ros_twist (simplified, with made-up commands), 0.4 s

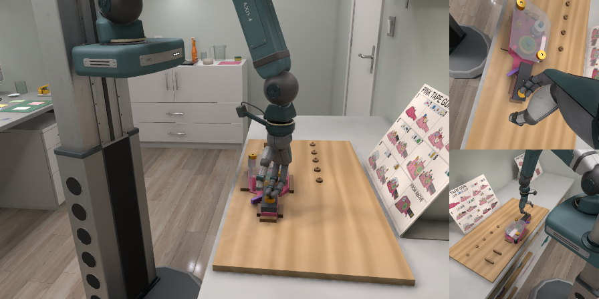R 514 -107 95, -12 -59 -80, 17 78 -60, 50, tips 15 13 125, 24 78 125, 6 78 125. Base. Camera 771 -843 493, -41 84 -36, 90 43 -3

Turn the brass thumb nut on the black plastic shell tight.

twist: {linear: {x: -0.030, y: 0.029, z: -0.002}, angular: {x: 0.00, y: -0.01, z: -2.24}}
gripper: {position: 0.056}
thumb: {thumb_x: 0.000, thumb_y: 0.000, thumb_z: 0.000}
index: {index_x: 0.000, index_y: 0.007, index_z: -0.001}
middle: {middle_x: 0.000, middle_y: 0.003, middle_z: 0.000}
cmd_vel: {linear: {x: 0.000, y: 0.000}, angular: {z: 0.000}}
